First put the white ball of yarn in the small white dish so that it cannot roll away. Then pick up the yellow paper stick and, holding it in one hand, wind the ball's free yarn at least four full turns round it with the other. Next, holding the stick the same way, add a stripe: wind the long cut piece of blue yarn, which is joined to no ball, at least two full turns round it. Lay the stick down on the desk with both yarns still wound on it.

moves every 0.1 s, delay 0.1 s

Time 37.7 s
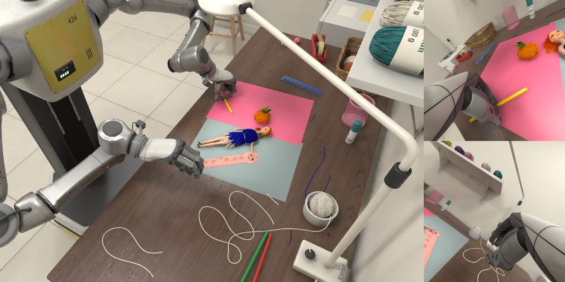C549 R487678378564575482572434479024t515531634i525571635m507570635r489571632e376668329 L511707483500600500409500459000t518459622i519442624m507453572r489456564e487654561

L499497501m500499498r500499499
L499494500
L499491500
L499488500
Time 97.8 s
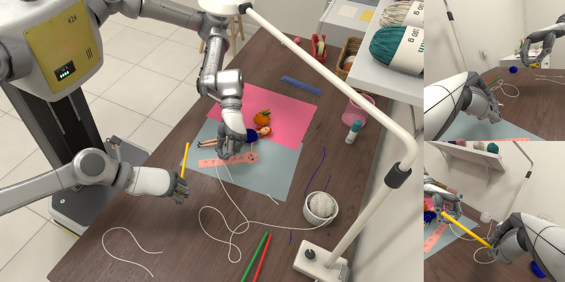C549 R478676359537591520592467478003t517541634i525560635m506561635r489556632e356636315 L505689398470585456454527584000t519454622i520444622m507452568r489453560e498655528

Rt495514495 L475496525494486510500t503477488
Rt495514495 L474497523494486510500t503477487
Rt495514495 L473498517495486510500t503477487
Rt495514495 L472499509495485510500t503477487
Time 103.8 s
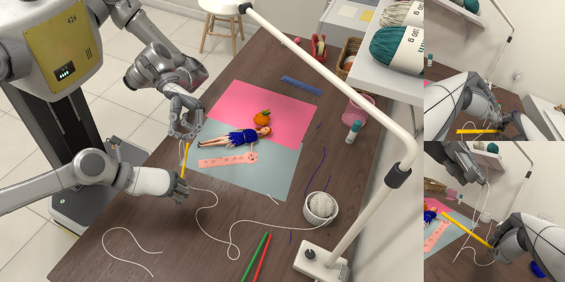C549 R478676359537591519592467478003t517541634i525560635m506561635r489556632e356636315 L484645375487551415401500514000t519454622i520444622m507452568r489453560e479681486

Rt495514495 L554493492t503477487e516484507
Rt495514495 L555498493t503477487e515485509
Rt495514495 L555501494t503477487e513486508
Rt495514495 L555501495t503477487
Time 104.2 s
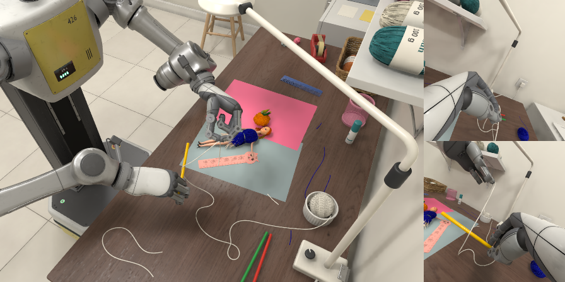C549 R478676359537591519592467478003t517541634i525560635m506561635r489556632e356636315 L507642371487550415401499514000t519454622i520444622m507452568r489453560e486673488

Rt495514495 L555503495t503477487
Rt495514495 L555505496t503477487
Rt495514495 L554512497t503477487
Rt495514495 L552518500t503477487e506490501
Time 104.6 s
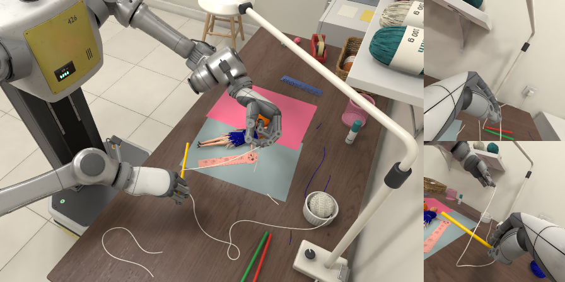C549 R478676359537591519592467478003t517541634i525560635m506561635r489556632e356636315 L531644369487550415401499515000t519454622i520444622m507452568r489453560e490666489

Rt495514495 L543526503t503477487
Rt495514495 L534531506t503477487
Rt495514495 L522530506t503477487
Rt495514495 L512525506t503477487
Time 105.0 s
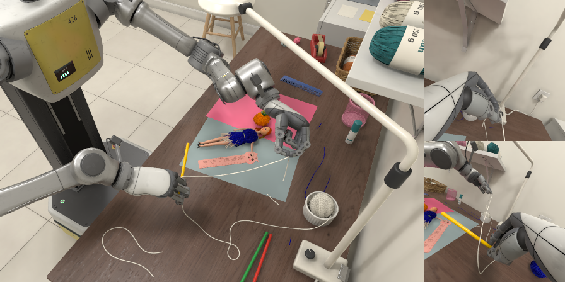C549 R478676359537591519592467478003t517541634i525560635m506561635r489556632e356636315 L548654370487550414401499514000t519454622i520444622m507452568r489453560e492664490

Rt495514495 L506523507t503477487
Rt495514495 L504525508t503477487
Rt495514495 L503535511t503477487
Rt495514495 L501546515t503477487e489522513
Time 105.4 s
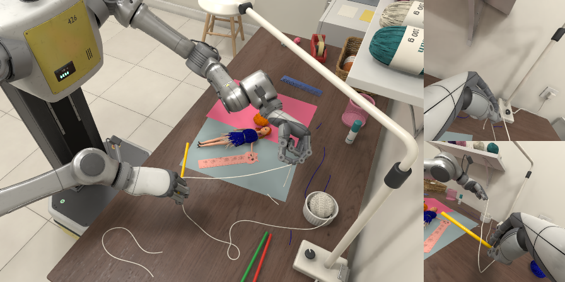C549 R478676359537591519592467478003t517541634i525560635m506561635r489556632e356636315 L551665372488550414401500514000t519454622i520444622m507452568r489453560e490668492

Rt495514495 L491549518t503477487e485527518
Rt495514495 L480546520t503477487
Rt495514495 L466537519t503477487
Rt495514495 L456527517t503477487
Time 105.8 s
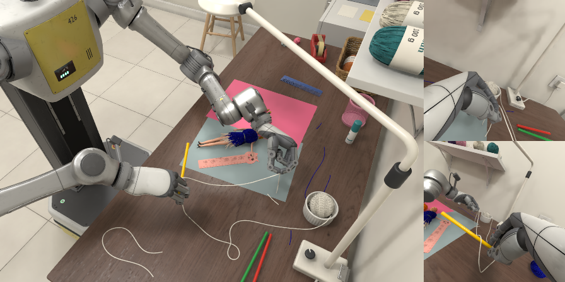C549 R478676359537591519592467478003t517541634i525560635m506561635r489556632e356636315 L546686379488550414401500513000t519454622i520444622m507452568r489453560e483680499

Rt495514495 L450517514t503477487
Rt495514495 L447510512t503477487e473527516
Rt495514495 L445506511t503477487
Rt495514495 L445503511t503477487
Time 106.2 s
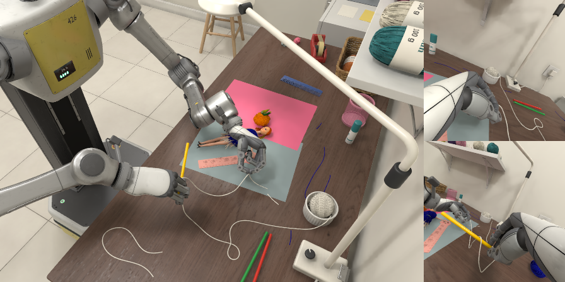C549 R478676359537591519592467478003t517541634i525560635m506561635r489556632e356636315 L527692384489550414401500513000t519454622i520444622m507452568r489453560e470695507

Rt495514495 L444502511t503477487
Rt495514495 L444502511t503477487e470519511
Rt495514495 L444502511t503477487e471517511
Rt495514495 L445500511t503477487
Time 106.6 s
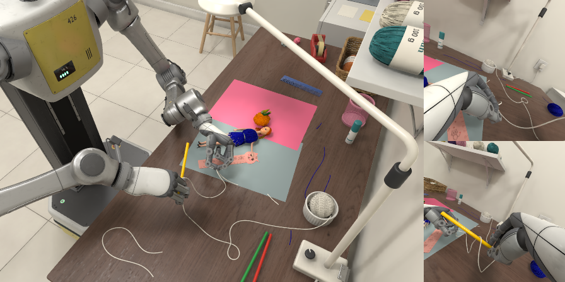C549 R478676359537591520592467478003t517541634i525560635m506561635r489556632e356636315 L501694389489550414401500513000t519454622i520444622m507452568r489453560e456705512

Rt495514495 L445498510t503477487
Rt495514495 L445496508t503477487e474511505
Rt495514495 L462497505t503477487e489505505
Rt495514495 L484498502t503477487
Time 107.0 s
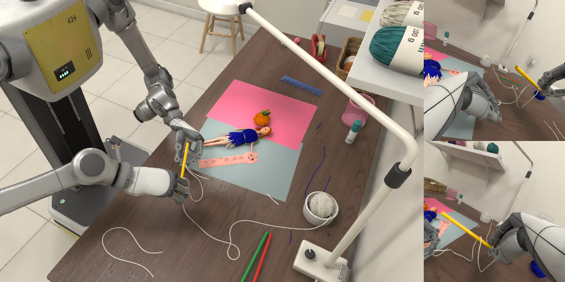C549 R478676359537591519592467478003t517541634i525560635m506561635r489556632e356636315 L478694393489550414401500513000t519454622i520444622m507452568r489453560e442712514

Rt495514495 Lt503477487
Rt495514495 Lt503477487
Rt495514495 L500499501t503477487
Rt495514495 Lt503477487
Rt495514495 Lt503477487
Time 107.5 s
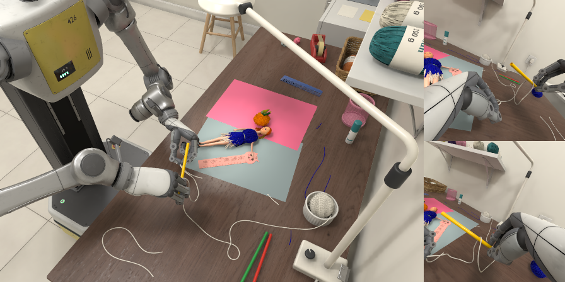C549 R478676359537591519592467478003t517541634i525560635m506561635r489556632e356636315 L476694393488550414401500514000t519454622i520444622m507452568r489453560e441712515

Rt495514495 Lt503477487
Rt495514495 Lt503477487
Rt495514495 Lt503477487
Rt495514495 L498499501t503477487
Rt495514495 L482493500t503477487
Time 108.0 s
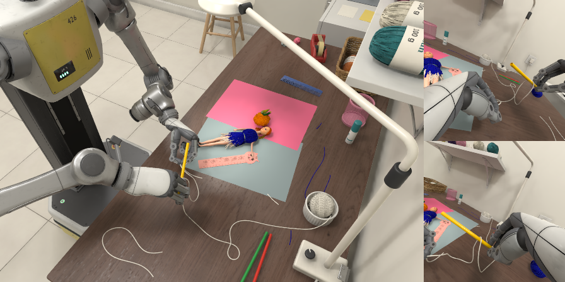C549 R478676359537591519592467478003t517541634i525560635m506561635r489556632e356636315 L476694393488550414401500514000t519454622i520444622m507452568r489453560e442712515

Rt495514495 L462485499t503477487e498500492
Rt495514495 L453475494t503477487e517493485
Rt495514495 L457468489t503477487e533485474
Rt495514495 L466463481t503477487e541477459
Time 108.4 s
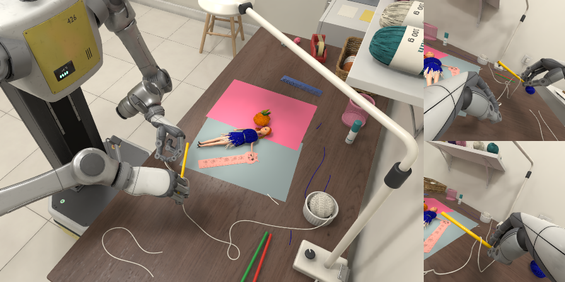C549 R478676359537591519592467478003t517541634i525560635m506561635r489556632e356636315 L463688391489550414401500513000t519454622i520444622m507452568r489453560e442711511

Rt495514495 L475459475t503477487e534475449
Rt495514495 L488454475t503477487e536468448
Rt495514495 L501451479t503477487e548456455
Rt495514495 L516451482t503477487e552449467
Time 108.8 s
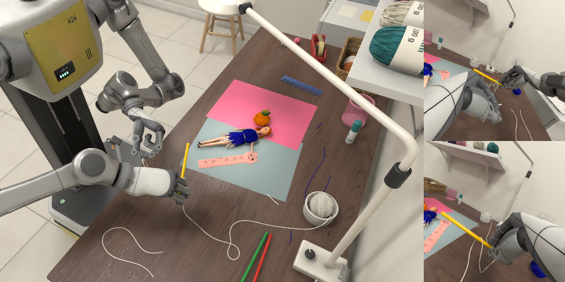C549 R478677359537591519592467478003t517541634i525560635m506561635r489556632e357636315 L453671381489550414401500513000t519454622i520444622m507452568r489453560e457701492

Rt495514495 L527455483t503477487e539456476
Rt495514495 L536461484t503477487e527467485
Rt495514495 L542467486t503477487e523474494
Rt495514495 L548476489t503477487e521478502
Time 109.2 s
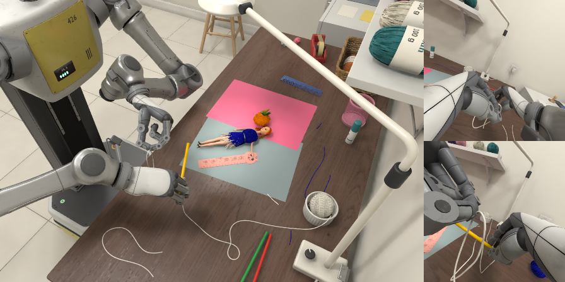C549 R478676359537591519592467478003t517541634i525560635m506561635r489556632e356636315 L463652373488550414401500514000t519454622i520444622m507452568r489453560e475683481

Rt495514495 L552483491t503477487e519481508
Rt495514495 L555490492t503477487e517485511
Rt495514495 L555494493t503477488e515487512
Rt495514495 L556498494t503477488e513488511
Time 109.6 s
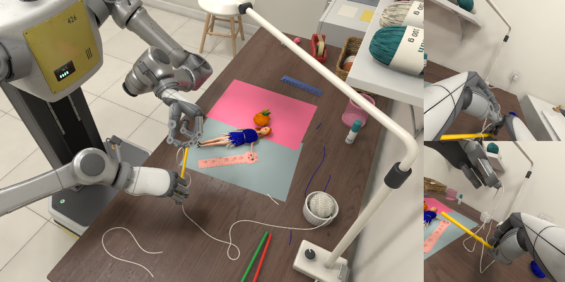C549 R478676359537591519592467478003t517541634i525560635m506561635r489556632e356636315 L485644368488551415401499514000t519454621i520444622m507452568r489453560e483673483

Rt495514495 L556500494t503477488e512488510
Rt495514495 L556503495t503477487e511488508
Rt495514495 L556504495t503477487e510488506
Rt495514495 L556510497t503477487
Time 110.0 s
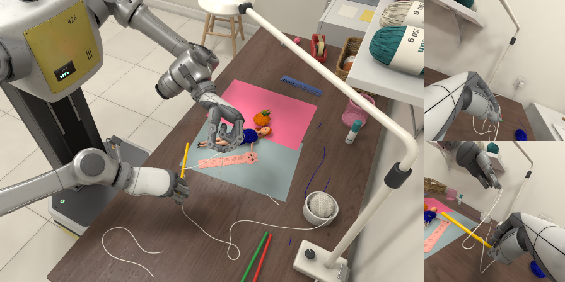C549 R478676359537591519592467478003t517541634i525560635m506561635r489556632e356636315 L508644365487550415401499514000t519454621i520444622m507452568r489453560e489667486

Rt495514495 L553518500t503477488
Rt495514495 L543531505t503477488
Rt495514495 L532543510t503477488e495514512
Rt495514495 L521551513t503477487e491521515
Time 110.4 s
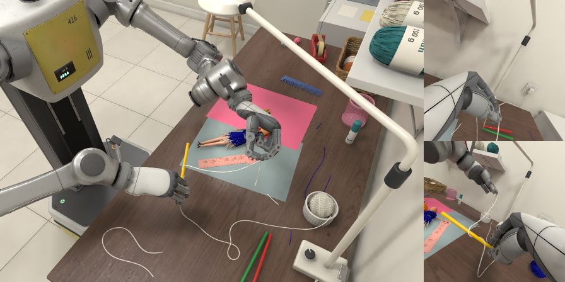C549 R478676359537591519592467478003t517541634i525560635m506561635r489556632e356636315 L530651364487550415401499514000t519454622i520444622m507452568r489453560e491665489

Rt495514495 L512553515t503477487e488526515
Rt495514495 L504554517t503477487e485530516
Rt495514495 L498553519t503477488e482530517
Rt495514495 L488548521t503477488e479531519
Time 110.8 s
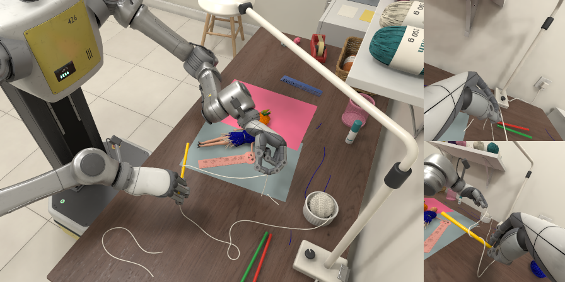C549 R478676359537591519592467478003t517541634i525560635m506561635r489556632e356636315 L536674370488550414401500514000t519454621i520444622m507452568r489453560e487675496

Rt495514495 L476542522t503477487e476532521
Rt495514495 L465530524t503477487e475531524
Rt495514495 L456518525t503477487e475529526
Rt495514495 L451509524t503477488e475526524
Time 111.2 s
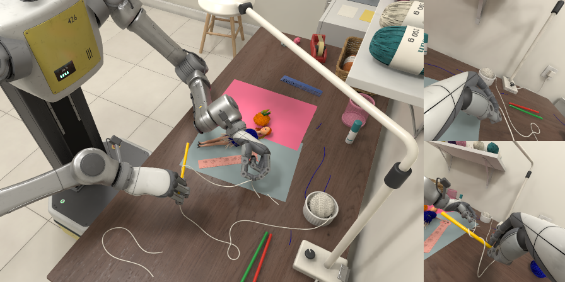C549 R478676359537591519592467478003t517541634i525560635m506561635r489556632e356636315 L527692379488550414401500514000t519454621i520444622m507452568r489453560e476689506

Rt495514495 L448504521t503477488e474523520
Rt495514495 L446501517t503477487e474520516
Rt495514495 L445500515t503477487e474519513
Rt495514495 L445499514t503477487e473518510
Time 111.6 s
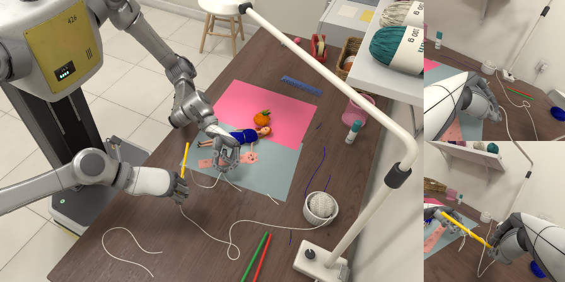C549 R478676359537591519592467478003t517541634i525560635m506561635r489556632e356636315 L505694387489550414401500513000t519454621i520444622m507452568r489453560e465700515

Rt495514495 L445498512t503477488e472517507
Rt495514495 L445496509t503477488e471515502
Rt495514495 L446494506t503477487e472514498
Rt495514495 L463495503t503477487
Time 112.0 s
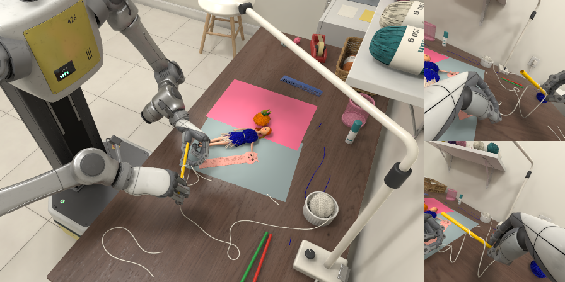C549 R478676359537591519592467478003t517541634i525560635m506561635r489556632e356636315 L482694392489550414401500513000t519454622i520444622m507452568r489453560e452707518

Rt495514495 L484498501t503477487
Rt495514495 Lt503477487
Rt495514495 L500499501t503477487
Rt495514495 L500498501500501500500t503477488
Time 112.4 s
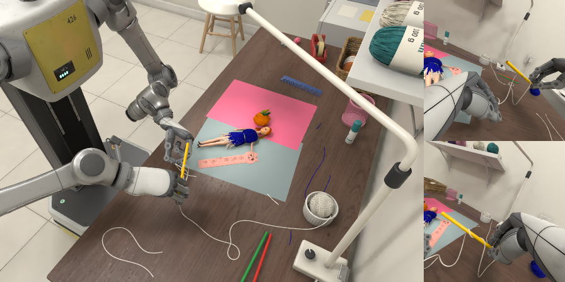C549 R478676359537591519592467478003t517541634i525560635m506561635r489556632e356636315 L472693393488550414401500513000t519454621i520444622m507452568r489453560e446710517

Rt495514495 Lt503477488
Rt495514495 Lt503477487
Rt495514495 Lt503477487
Rt495514495 Lt503477487
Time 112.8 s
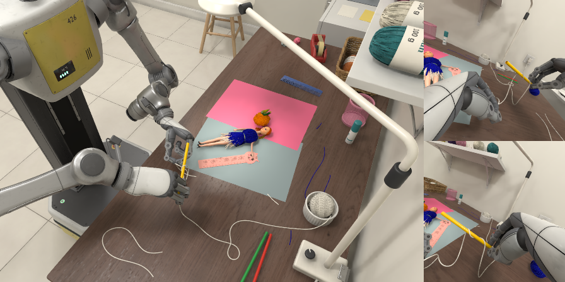C549 R478676359537591519592467478003t517541634i525560635m506561635r489556632e356636315 L472693393488550414401500514000t519454621i520444622m507452568r489453560e447710517

Rt495514495 Lt503477487
Rt495514495 L490495499t503477487
Rt495514495 L471485495t503477487
Rt495514495 L459474490t503477488e496501472
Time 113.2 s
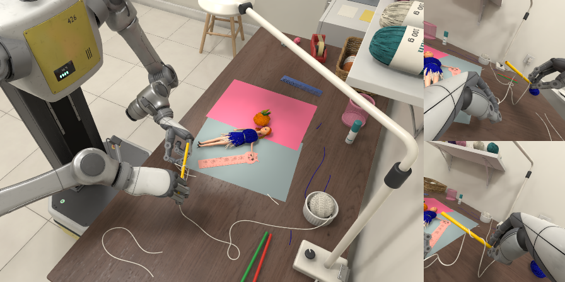C549 R478676359537591519592467478003t517541634i525560635m506561635r489556632e356636315 L472692393488550414401500514000t519454621i520444622m507452568r489453560e446710516

Rt495514495 L459465485t503477488e519489464
Rt495514495 L468460481t503477487e532480456
Rt495514495 L479456478t503477487e537471450
Rt495514495 L491453477t503477487e541464451
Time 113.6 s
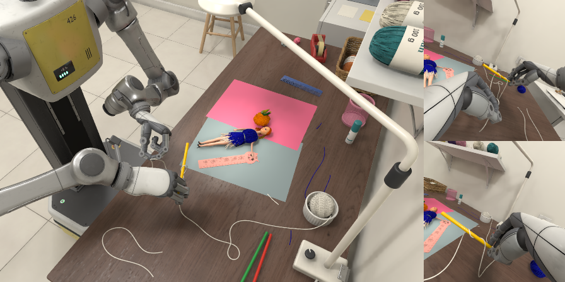C549 R478676359537591519592467478003t517541634i525560635m506561635r489556632e356636315 L455679386488550414401500514000t519454622i520444622m507452568r489453560e451707501

Rt495514495 L506451480t503477487e550454459
Rt495514495 L519452484t503477487e556446472
Rt495514495 L530455486t503477487e546451482
Rt495514495 L538462487t503477487e531463491
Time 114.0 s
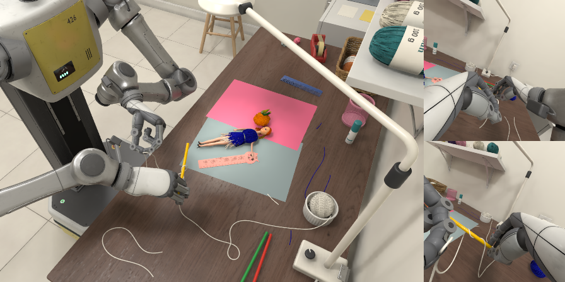C549 R478676359537591519592467478003t517541634i525560635m506561635r489556632e357636315 L457659377488550414401500514000t519454622i520444622m507452568r489453560e471688484

Rt495514495 L544470488t503477487e523473498
Rt495514495 L549477489t503477487e520478505
Rt495514495 L552485491t503477487e518483509
Rt495514495 L555491492t503477487e516485512
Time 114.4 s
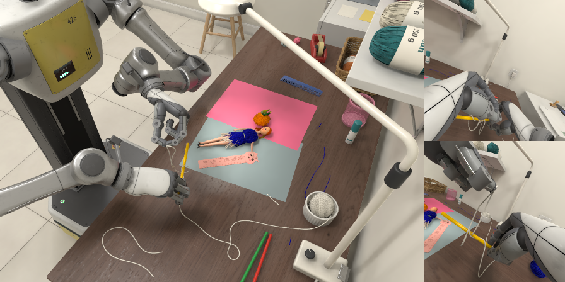C549 R478676359537591519592467478003t517541634i525560635m506561635r489556632e356636315 L475646371487551415401500515000t519454622i520444622m507452568r489453560e482674482

Rt495514495 L556495493t503477487e514487512
Rt495514495 L556499494t503477487e511488511
Rt495514495 L555503494t503477487e510490510
Rt495514495 L554510497t503477487e507494511
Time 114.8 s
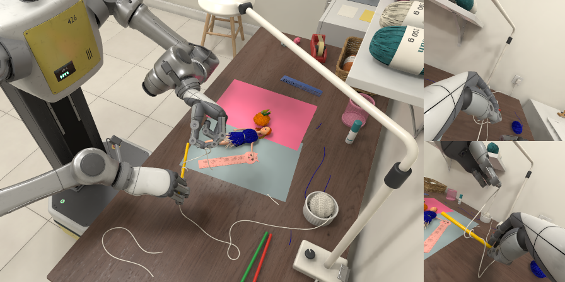C549 R478676359537591519592467478003t517541634i525560635m506561635r489556632e356636315 L498643367487551415401499515000t519454622i520444622m507452568r489453560e489668487

Rt495514495 L550522501t503477487e503503513
Rt495514495 L542534506t503477487e498511515
Rt495514495 L531545510t503477487e493520517
Rt495514495 L521551513t503477487e488525518
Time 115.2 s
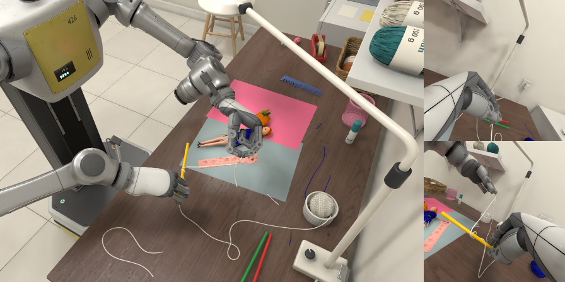C549 R478676359537591519592467478003t517541634i525560635m506561635r489556632e356636315 L519651366487550415401499515000t519454622i520444622m507452568r489453560e491667492

Rt495514495 L512554515t503477487e485528519
Rt495514495 L504554517t503477487e483530519
Rt495514495 L497553519t503477487e480531520
Rt495514495 L487549520t503477487e477531521
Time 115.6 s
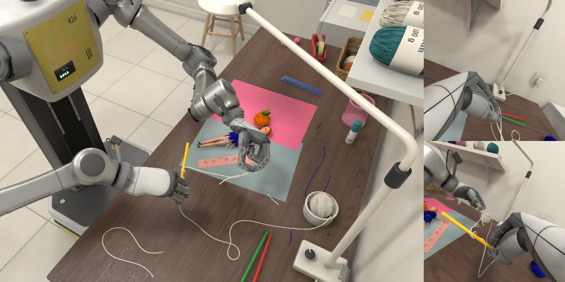C549 R478676359537591519592467478003t517541634i525560635m506561635r489556632e356636315 L525674372487550415401500514000t519454622i520444622m507452568r489453560e485678500

Rt495514495 L475542522t503477487e474531522
Rt495514495 L465531524t503477487e473530524
Rt495514495 L457518525t503477487e474526524
Rt495514495 L452508524t503477487e475523523
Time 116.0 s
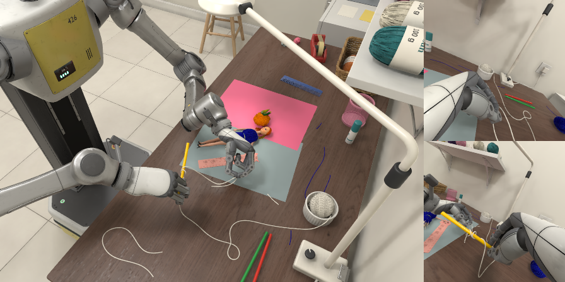C549 R478676359537591519592467478003t517541634i525560635m506561635r489556632e356636315 L518691379488550414401500514000t519454622i520444622m507452568r489453560e474692510

Rt495514495 L448502521t503477487e475520518
Rt495514495 L446499517t503477487e475518513
Rt495514495 L445497514t503477487e474517508
Rt495514495 L445496510t503477487e474517503
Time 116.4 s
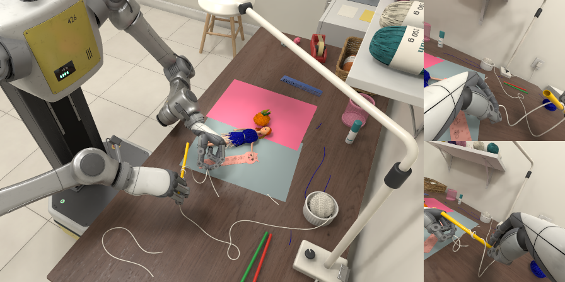C549 R478676359537591519592467478003t517541634i525560635m506561635r489556632e356636315 L494694389488550414401500514000t519454622i520444622m507452568r489453560e463701518

Rt495514495 L445494506t503477487e474515496
Rt495514495 L446488501t503477487e476513489
Rt495514495 L448479496t503477487e481510478
Rt495514495 L453471491t503477487e494502468
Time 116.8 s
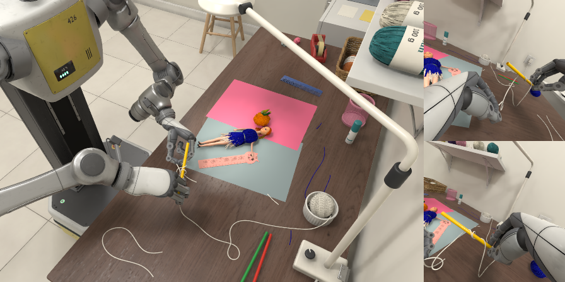C549 R478676359537591519592467478003t517541634i525560635m506561635r489556632e356636315 L474693392488550414401500514000t519454622i520444622m507452568r489453560e451708517

Rt495514495 L461463485t503477487e511491459
Rt495514495 L472466485t503477487e521484461
Rt495514495 L486481492t503477487e517488478
Rt495514495 L496494499t503477487
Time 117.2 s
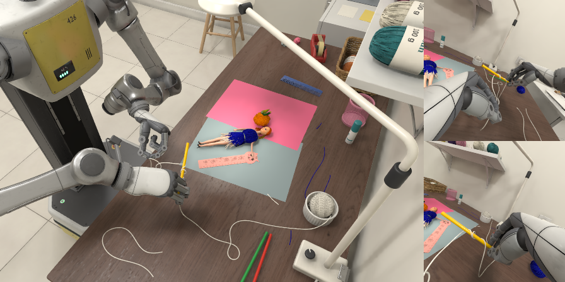C549 R478676359537591519592467478003t517541634i525560635m506561635r489556632e356636315 L455678386488550414401500514000t519454622i520444622m507452568r489453560e452706502

Rt495514495 Lt503477487
Rt495514495 Lt503477487
Rt495514495 Lt503477487
Rt495514495 Lt503477487
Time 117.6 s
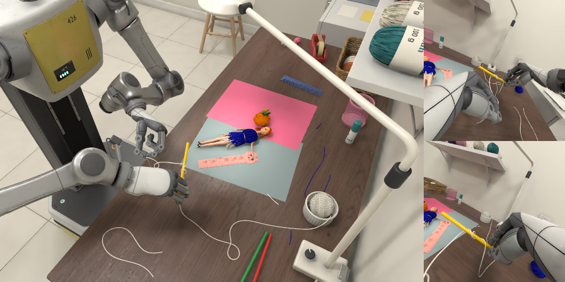C549 R478676359537591519592467478003t517541634i525560635m506561635r489556632e356636315 L454677386488550414401500514000t519454622i520444622m507452568r489453560e454705500

Rt495514495 L499499500t503477487
Rt495514495 Lt503477487
Rt495514495 Lt503477487
Rt495514495 L500499501t503477487
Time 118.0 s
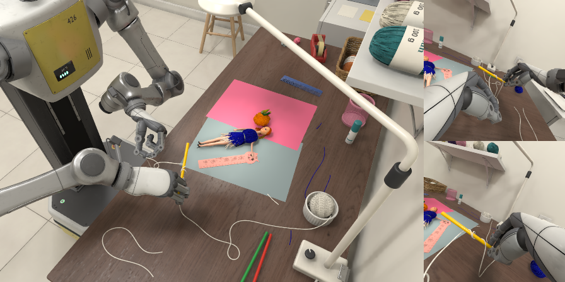C549 R478676359537591519592467478003t517541634i525560635m506561635r489556632e356636315 L453677386488550414401500514000t519454622i520444622m507452568r489453560e454705500

Rt495514495 Lt503477487
Rt495514495 Lt503477487
Rt495514495 Lt503477487
Rt495514495 Lt503477487
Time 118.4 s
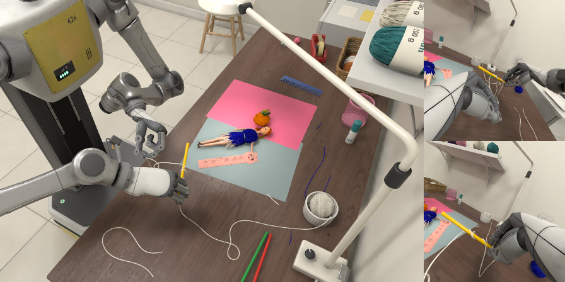C549 R478676359537591519592467478003t517541634i525560635m506561635r489556632e356636315 L454677386488550414401500514000t519454622i520444622m507452568r489453560e454705500

Rt495514495 Lt503477487
Rt495514495 Lt503477487
Rt495514495 Lt503477487
Rt495514495 Lt503477487
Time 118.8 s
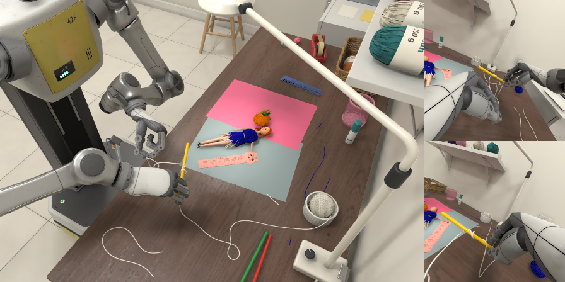C549 R478676359537591519592467478003t517541634i525560635m506561635r489556632e356636315 L454677386488550414401500514000t519454622i520444622m507452568r489453560e454705500

Rt495514495 Lt503477487
Rt495514495 Lt503477487
Rt495514495 Lt503477487
Rt495514495 Lt503477487
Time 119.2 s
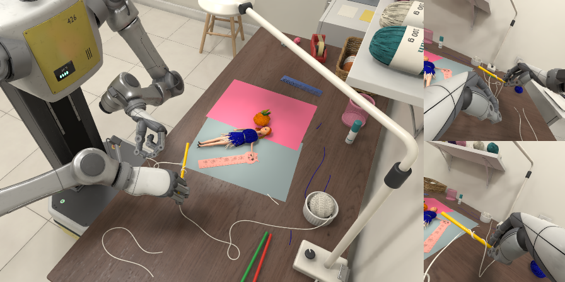C549 R478676359537591519592467478003t517541634i525560635m506561635r489556632e356636315 L454677386488550414401500514000t519454622i520444622m507452568r489453560e454705500

Rt495514495 Lt503477487
Rt495514495 Lt503477487
Rt495514495 Lt503477487
Rt495514495 Lt503477487
